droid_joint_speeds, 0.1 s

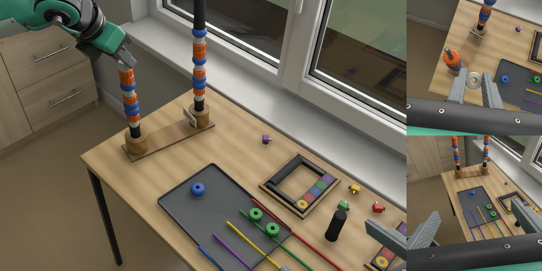R joints 31 58 5 137 -78 73 -12, 434 -220 393, 43 79 -44, 90 -40 16, 110. L joints 89 63 -66 119 -106 92 55, 583 321 341, 53 2 -85, 5 -100 1, 23. Torso joints 458. Base. Camera 160 -249 817, 54 45 -71, 65 -76 1

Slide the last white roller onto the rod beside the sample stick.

[-0.03, -0.01, 0.01, 0.00, -0.01, -0.01, -0.01, 0.00, 0.09, 0.14, 0.07, -0.20, 0.09, 0.06, -0.18, 1.00, 0.007, 0.000, 0.000, 0.00]
